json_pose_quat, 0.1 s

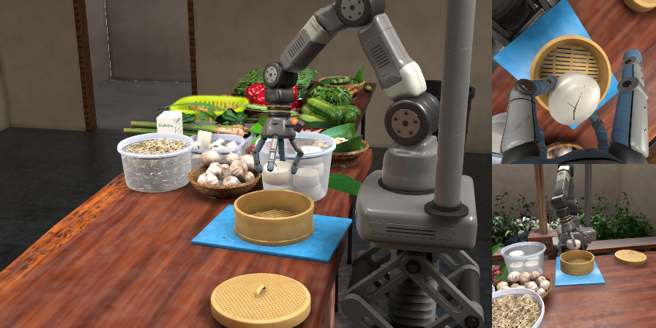R 345 -38 166, -2 28 -96, 100 4 -1, 67, tips 0 -41 123, 87 0 116, 0 39 124, -88 0 116. Camera -26 1548 726, 26 -91 -32, -96 -27 -2
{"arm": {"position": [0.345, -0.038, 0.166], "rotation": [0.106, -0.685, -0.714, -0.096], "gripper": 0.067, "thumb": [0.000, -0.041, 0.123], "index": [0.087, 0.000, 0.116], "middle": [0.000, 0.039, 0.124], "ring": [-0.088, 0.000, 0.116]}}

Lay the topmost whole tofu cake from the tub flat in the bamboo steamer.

{"arm": {"position": [0.347, -0.006, 0.145], "rotation": [0.104, -0.719, -0.679, -0.104], "gripper": 0.052, "thumb": [0.000, -0.035, 0.123], "middle": [0.000, 0.032, 0.122], "ring": [-0.088, 0.000, 0.115]}}
